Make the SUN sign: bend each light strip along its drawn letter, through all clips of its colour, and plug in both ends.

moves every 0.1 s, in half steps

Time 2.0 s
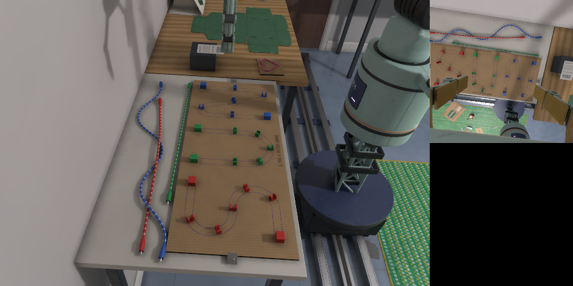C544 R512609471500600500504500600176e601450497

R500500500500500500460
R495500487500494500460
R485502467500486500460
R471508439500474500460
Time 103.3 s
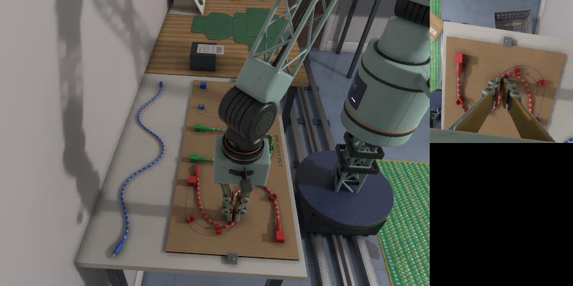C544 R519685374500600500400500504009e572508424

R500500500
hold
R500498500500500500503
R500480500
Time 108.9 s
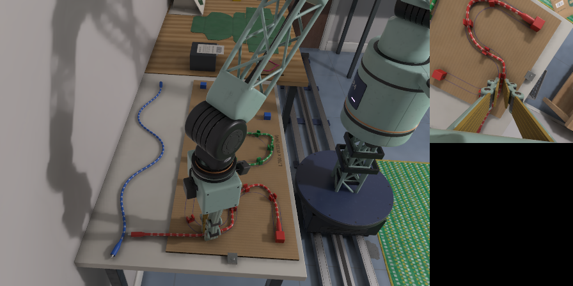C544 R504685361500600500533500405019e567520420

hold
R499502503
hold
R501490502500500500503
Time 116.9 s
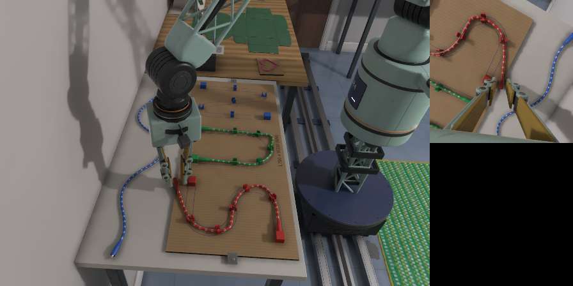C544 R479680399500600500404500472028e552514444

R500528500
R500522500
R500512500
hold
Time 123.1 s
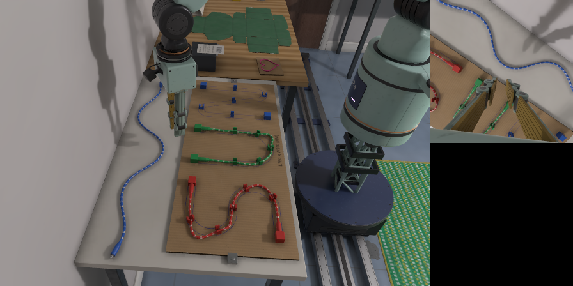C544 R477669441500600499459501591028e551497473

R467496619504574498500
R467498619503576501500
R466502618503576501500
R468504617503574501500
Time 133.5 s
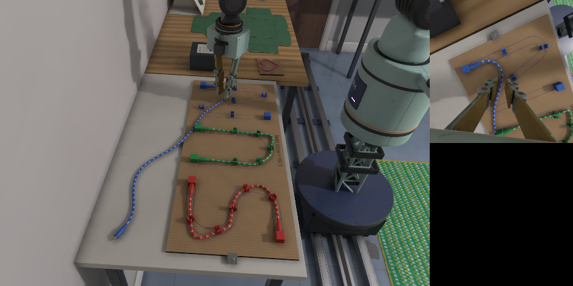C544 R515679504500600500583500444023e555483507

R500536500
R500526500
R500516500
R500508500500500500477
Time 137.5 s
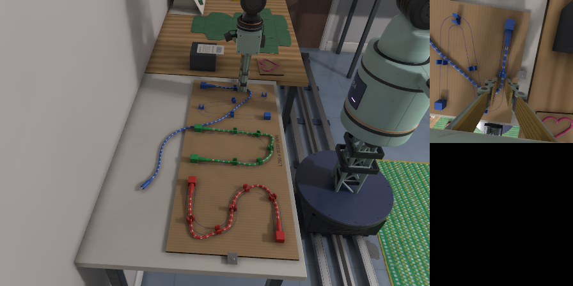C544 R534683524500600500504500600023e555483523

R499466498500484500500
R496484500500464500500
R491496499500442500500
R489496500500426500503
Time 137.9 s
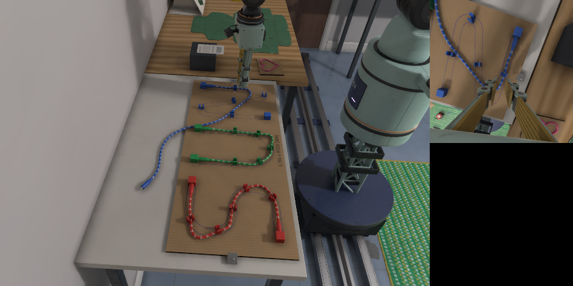C544 R533679524500600500481500598023e558479523

R487494501500416500500
R487494501502414499500
R487496501500412500500
R487498499500414500500
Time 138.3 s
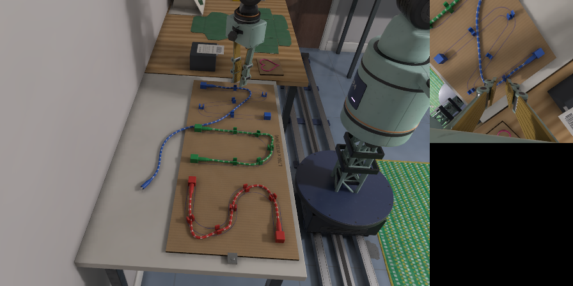C544 R530678523500600500429500570026e559478522

R486502502500410500500
R486504502500412500500
R487504501500428500500
R492506501500448500500
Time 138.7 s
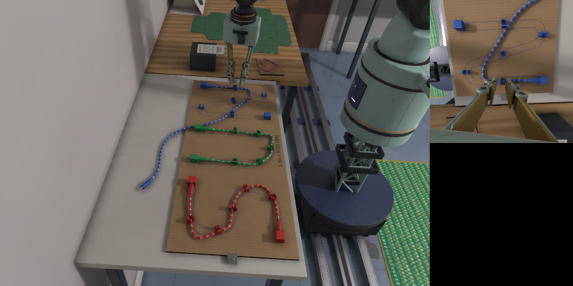C544 R528678524501600500401501517026e558479523

R497512499501472502500
R500522500501490502500
R500522500
R500520500
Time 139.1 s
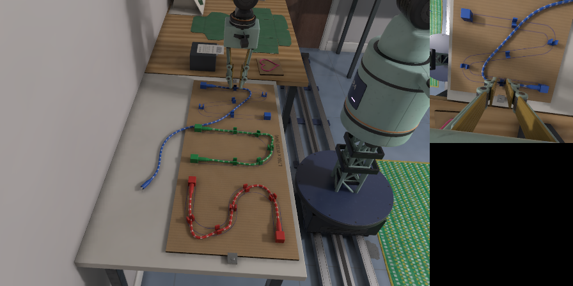C544 R527682524500600500400500504026e555482522

R500512500
hold
R500496500500500500497
R500488500500500500496
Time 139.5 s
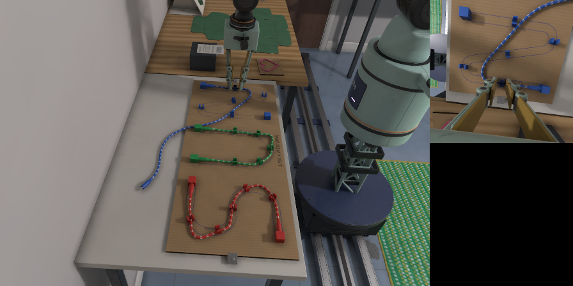C544 R527683524500600500400500504026e554483522

R500478500
R500472500500500500503
R500478500
R500490500
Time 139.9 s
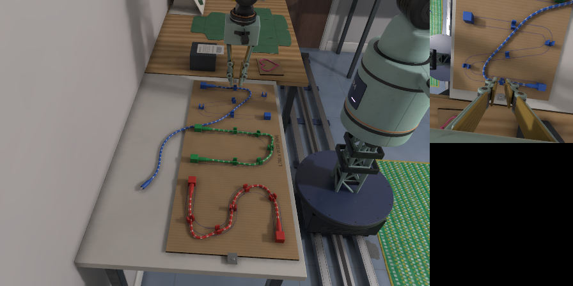C544 R527678524500600500400500504022e558479522

hold
hold
hold
hold
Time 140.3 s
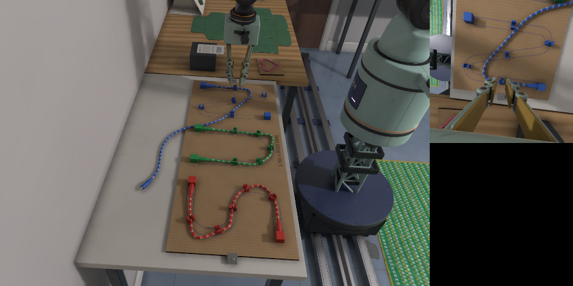C544 R527678524500600500400500504025e558479522

R501498480500512500500
R500496459500524500500
R502496430500540500500
R501496411500550500500
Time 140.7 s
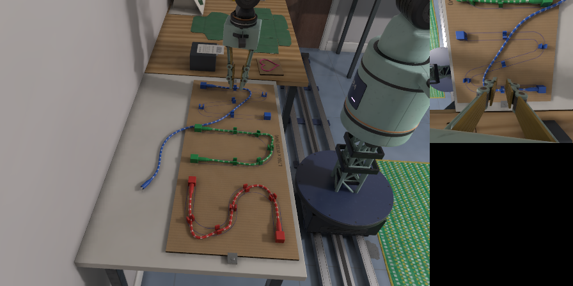C544 R527677514500600501403500525025e558479516

R501500400500556500500
R501502402498554501500
R502504421497546499500
R503506443497534499500
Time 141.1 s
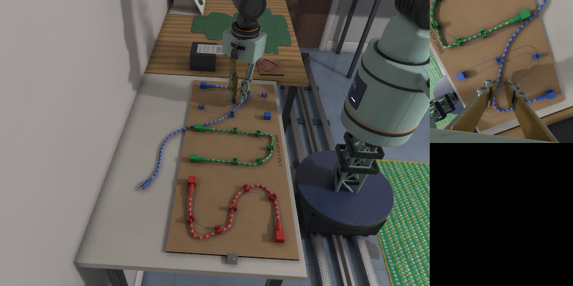C544 R528677496500600502418499557025e559479501

R501504470496518500500
hold
hold
R500500500498500501500
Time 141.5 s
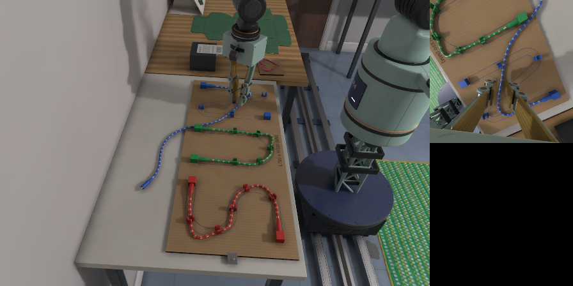C544 R528678493500600500421500561025e559480499

hold
R500500500
R500502500500500500493
R503506501
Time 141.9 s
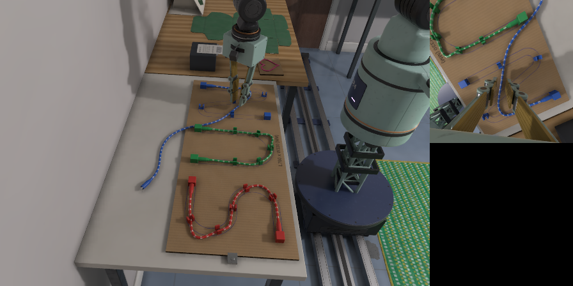C544 R528678493500600500421500561025e559480499

R504510500500502500500
R504520500
R502526499
R500528500
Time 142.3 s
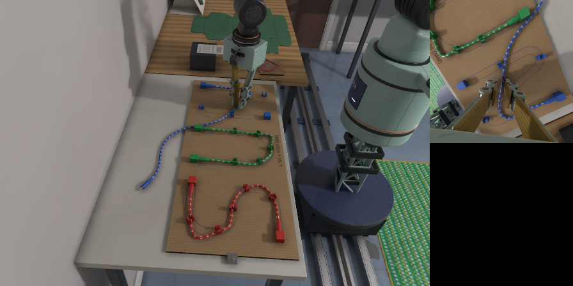C544 R528682493500600500421500562018e556482498

R500522500
R500512500
R500504500
hold
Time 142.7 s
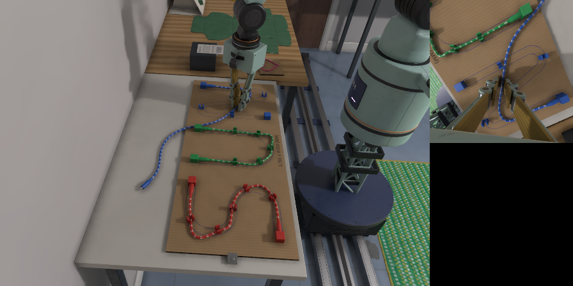C544 R528685493500600500421500562018e554485498

R500502500500500500482
hold
hold
hold
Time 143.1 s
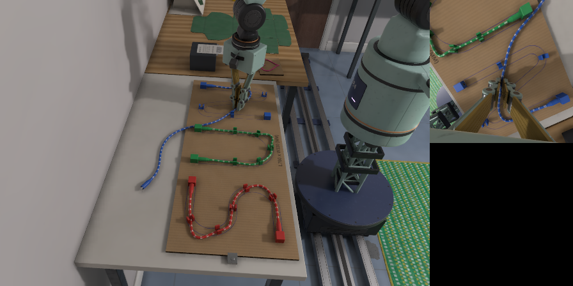C544 R528685493500600500421500562006e554485498

hold
hold
R500490500
R500474500
R511470500500496500500
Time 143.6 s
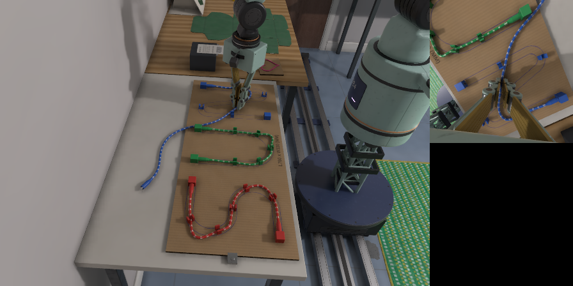C544 R528683493500600500421500562006e556483498

R529478501500488500500
R551492507500478500500
R572498518500468500500
R584500531499462498500
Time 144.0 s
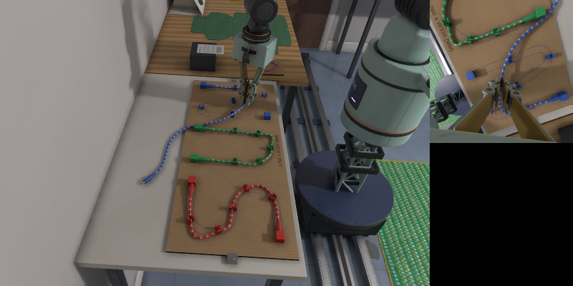C544 R536680494499600500415499553006e560479499

R583500544500460496500
R569500547500464496500
R548500543500474496500
R527506530500484496500
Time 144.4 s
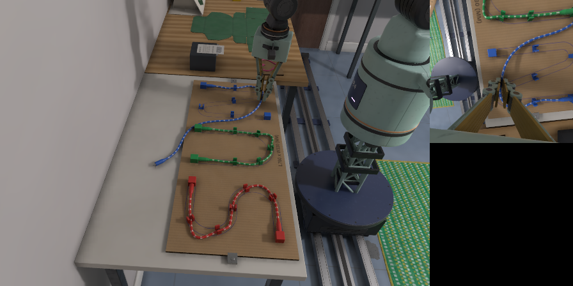C544 R552680504499600499404499527006e560478505

R510514515501492497500
R502522504
R497522499502500499500
R498516501
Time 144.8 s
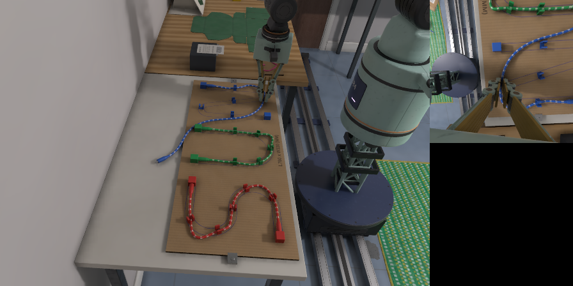C544 R554684506500600500403500523006e557481506

R500510500500498500500
R502504504501494502500
R502502506501490502500
R502502506500492500500
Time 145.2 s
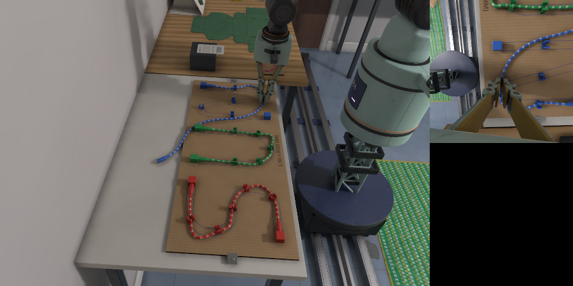C544 R554685506500600500402500520006e556482506

hold
hold
hold
R501500502500500500514
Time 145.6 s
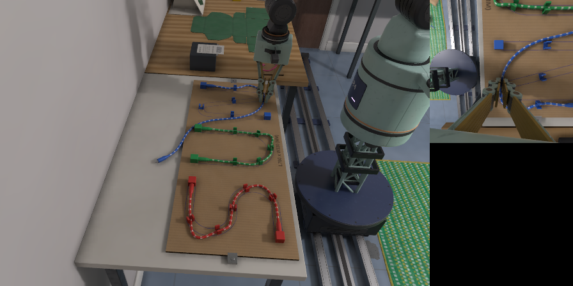C544 R554685506500600500402500518006e556482506

hold
hold
hold
hold
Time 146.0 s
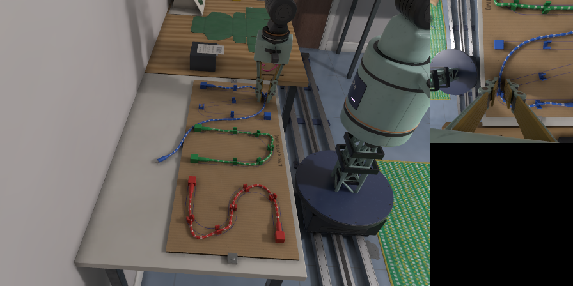C544 R554685507500600500402500518021e556482507

hold
R500492500500500500503
R500470500
R494462490500508500500
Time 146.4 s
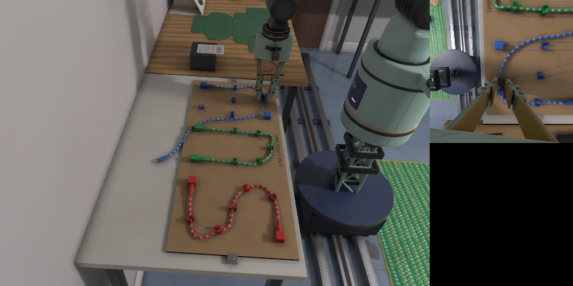C544 R554682507500600500402500518024e558480507

R482470473500526500500
R467488457500542500500
R459492448500552500500
R456490445500556500500
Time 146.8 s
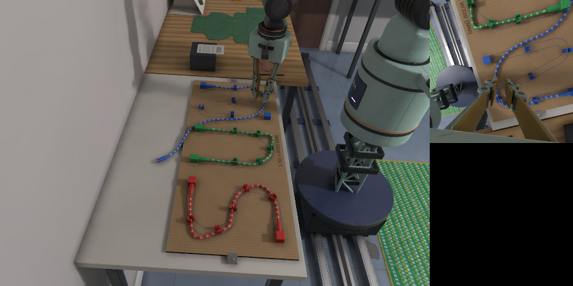C544 R548678498500600500412500547024e562476502

R448490437500560500500
R446492431500566500500
R446498431500568500500
R454504441498560501500
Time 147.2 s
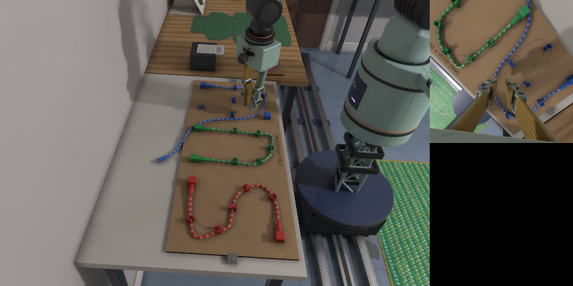C544 R538677486501600501438500578024e563477492

R466508453499546503500
R483506474499526503500
hold
hold
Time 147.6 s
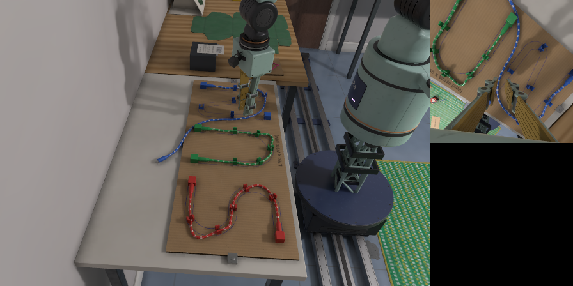C544 R533678480501600501456499590024e562479487

R501500502496500502500
hold
hold
hold
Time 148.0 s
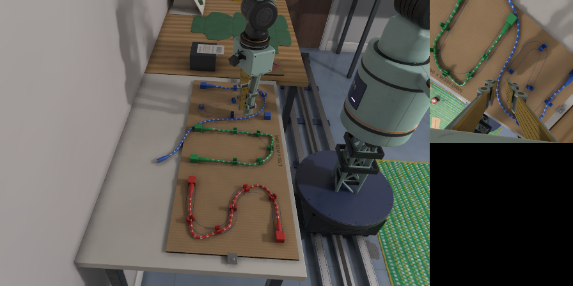C544 R533678480500600500456500590024e562479488

R507502497500504500500
R513504495500508500500
R515506494500510500500
R514510497500508500500
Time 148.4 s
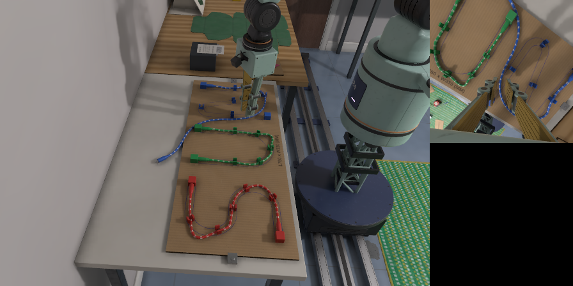C544 R536679479500600500461500592024e562479487

R510518498
R504526498500502500500
R500526500
R500522500
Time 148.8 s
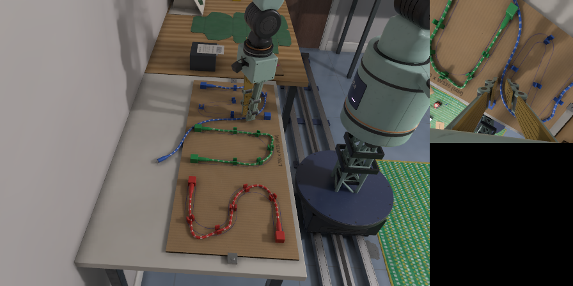C544 R537683479500600500462500593024e559483485

R500514500
hold
R500502500500500500490
R501502502500500500490
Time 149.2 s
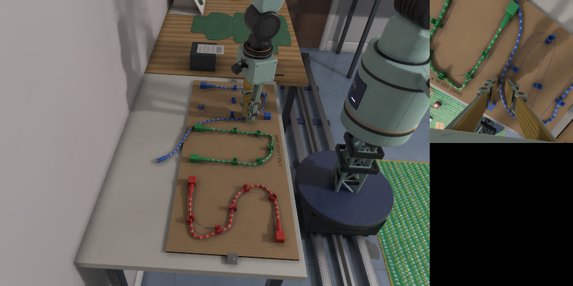C544 R537685479500600500462500593023e558484485

R501502502500500500490
R500502500500500500481
hold
hold
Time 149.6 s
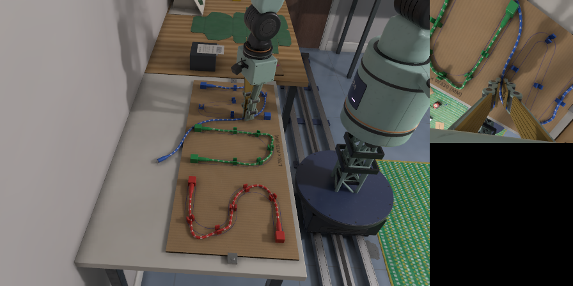C544 R537685479500600500462500593006e558484485

hold
hold
R500498500
R500484500
R496470502
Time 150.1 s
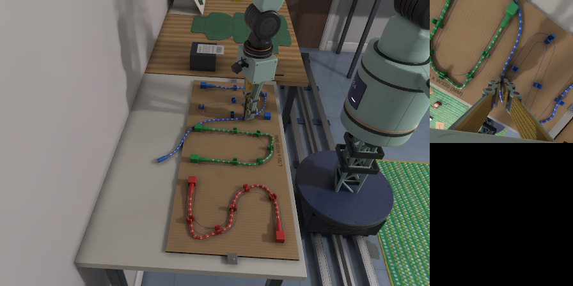C544 R537683479500600500462500592006e559483485

R485472510500504500500
R466486522500510500500
R445496540500516500500
R434498555500520500500
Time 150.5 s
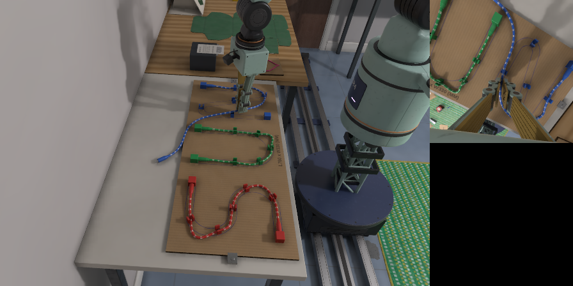C544 R529680485501600500470500595006e559481491

R434500570501522502500
R443502577501520502500
R461500568503516503500
R474502554503512503500
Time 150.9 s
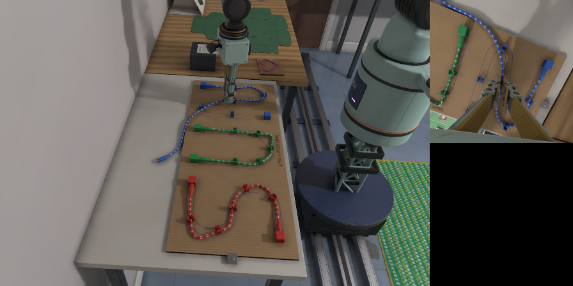C544 R518680499501600499483501598006e555483503

R490510528503508503500
R498520512
R500524500
R502520499
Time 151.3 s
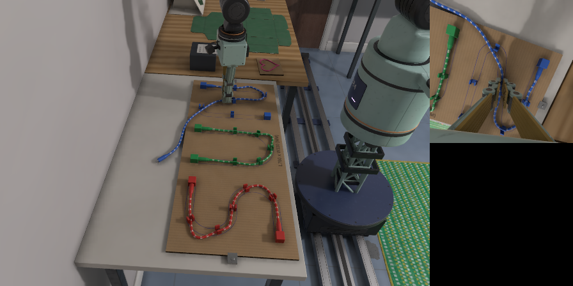C544 R517684501500600500485500599006e552486505

R502514499500498500500
R504508498500496500500
R506502500500494500500
R508502499500492500500
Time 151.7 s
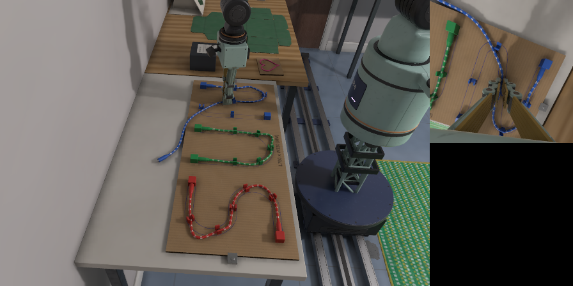C544 R518685501499600500482500598006e551487505

hold
hold
hold
hold
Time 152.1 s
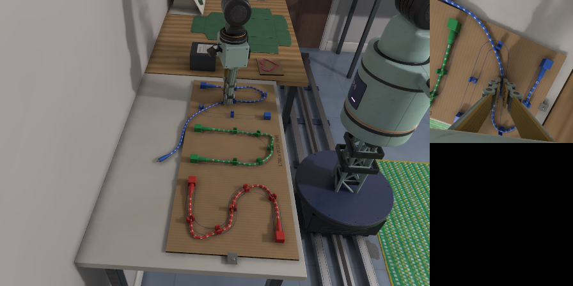C544 R519685501500600500480500598006e551487505

hold
R501500502500500500514
hold
hold
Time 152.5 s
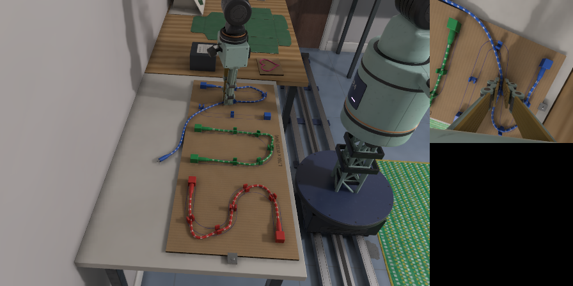C544 R519685501500600500480500598019e551487505

hold
hold
hold
R499492498500500500503
R499472498
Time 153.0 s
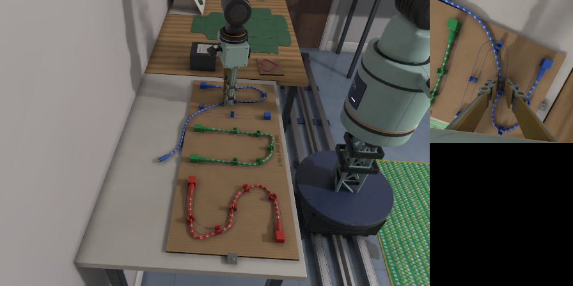C544 R519684501500600500480500598023e552486505

R491462493500494500500
R473470481500482500500
R446484464500466500500
R422490446500452500500
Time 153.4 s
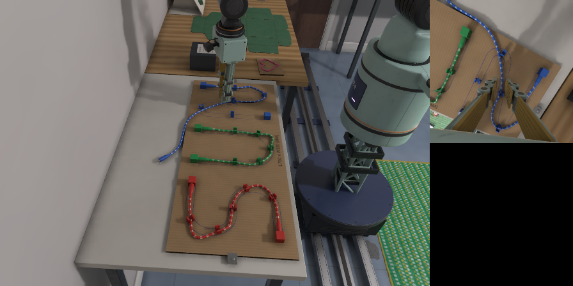C544 R513678497500600500468500595023e555483503

R409492436500442500500
R403496432500438500500
R415502440498446501500
R431506453499458503500
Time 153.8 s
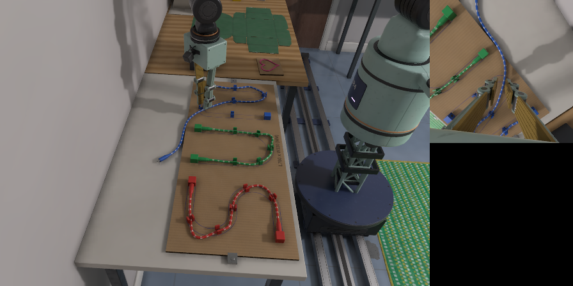C544 R495677484502600501433501574023e551490495

R458506472497474503500
R482504488498488505500
hold
R502500499499500503500
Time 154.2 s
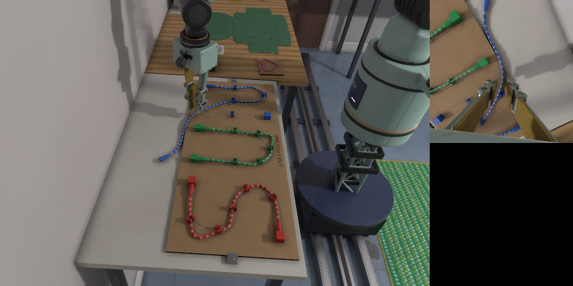C544 R489678481501600501424500565023e549492493

hold
hold
R496504502498502501500
R493510503500504500500
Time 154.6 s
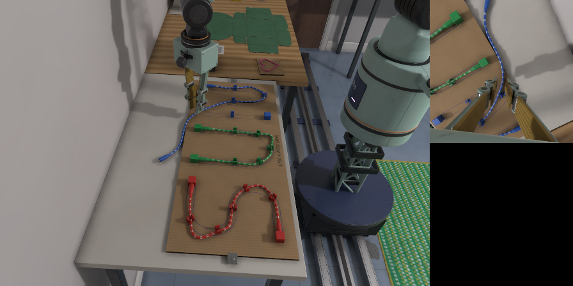C544 R489678481500600500425500566023e549492493

R494520502
R498526501
R501528502
R500524500
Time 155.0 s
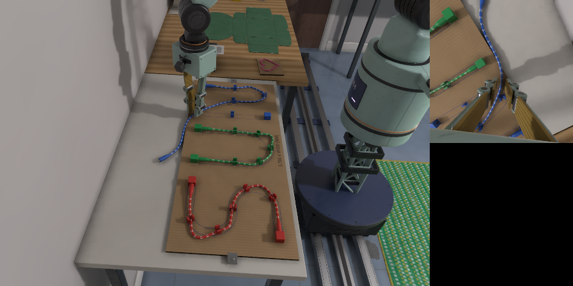C544 R488683481501600500425500567023e546496492

R502514499
R500506500499500503477
hold
R500502500500500500500
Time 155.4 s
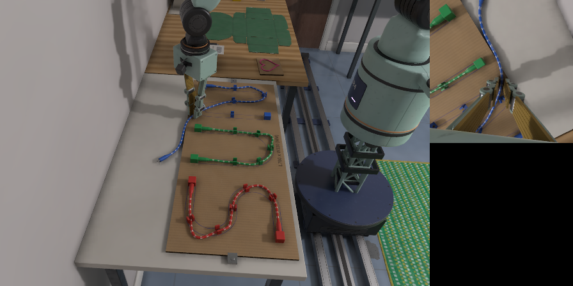C544 R489685481499600500425500567009e545497492

R500500500
hold
hold
R500496500
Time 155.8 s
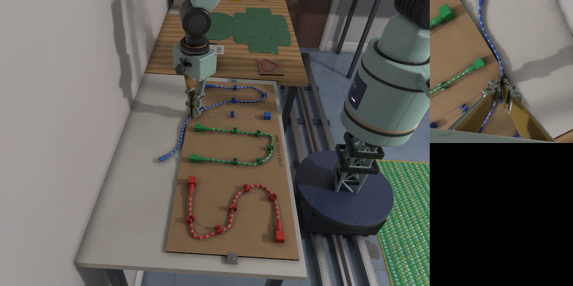C544 R488685481500600500425500567006e545497492

R502484499
R503470501500498500500
R505472502500488500500
R506484504499476498500
